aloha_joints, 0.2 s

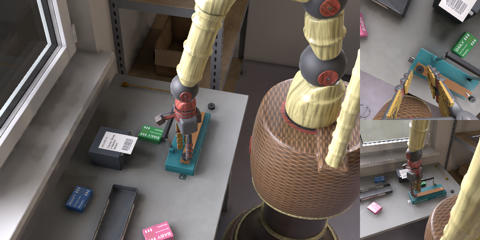R joints -12 10 43 113 -2 15 168, 409 81 847, -1 -1 -100, 46 -89 1, 42. Torso joints 261. Camera 233 1126 2098, 13 -68 -72, -99 -17 -1
[-0.216, 0.167, 0.749, 1.969, -0.043, 0.263, 2.924, 0.32, 0.261]

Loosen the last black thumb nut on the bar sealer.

[-0.208, 0.172, 0.755, 1.968, 0.003, 0.244, 2.873, 0.32, 0.261]
